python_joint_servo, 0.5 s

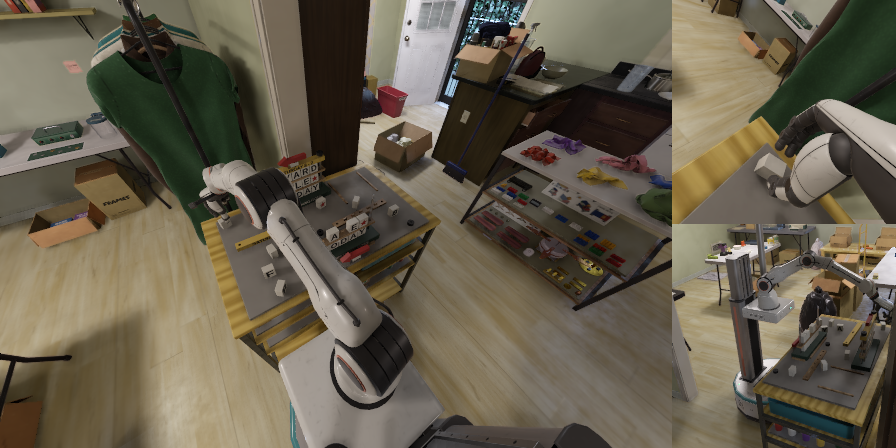R joints -11 54 65 3 29 -23, 856 189 81, 0 -1 -100, 95 31 -1, 43, tips 21 34 177, 34 99 178, 9 98 178, -14 57 94, -30 55 84. Torso joints 540. Base. Head -32 49. Camera 10 116 804, 56 -35 -75, -52 -85 0
arm.servo_j([-0.187, 0.940, 1.132, 0.049, 0.506, -0.397])
arm.gripper.move(0.043)
arm.move_thumb(0.021, 0.034, 0.177)
arm.move_index(0.034, 0.099, 0.178)
arm.move_middle(0.009, 0.098, 0.178)
arm.move_ring(-0.014, 0.057, 0.094)
arm.move_little(-0.030, 0.055, 0.084)
torso.move(0.540)
base.move(0.000, 0.000, 0.000)
head.move(-0.551, 0.848)

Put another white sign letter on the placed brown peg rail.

arm.servo_j([-0.188, 0.974, 1.143, 0.081, 0.451, -0.402])
arm.gripper.move(0.009)
arm.move_thumb(0.022, 0.047, 0.175)
arm.move_index(0.033, 0.085, 0.177)
arm.move_middle(0.009, 0.084, 0.177)
arm.move_ring(-0.014, 0.057, 0.093)
